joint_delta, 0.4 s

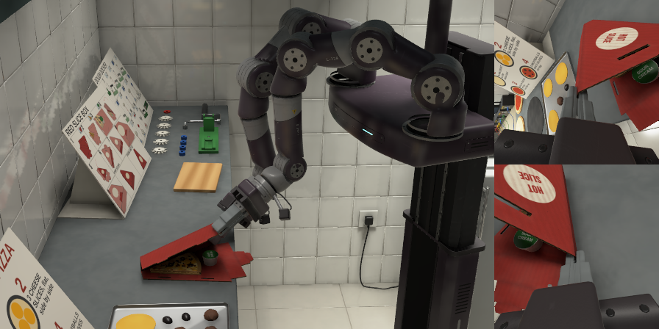R joints -3 73 48 73 -10 -66 -4, 470 -129 922, 76 21 -62, 27 -96 1, 2. L joints -38 64 26 94 44 -60 -72, 498 18 1036, 83 11 -54, -49 -32 -81, 2. Torso joints 972. Base. Camera 918 1355 1824, -31 -86 -41, -94 34 0

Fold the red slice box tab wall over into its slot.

R499499500502502501502498 L546489527489409566739498 B500500500
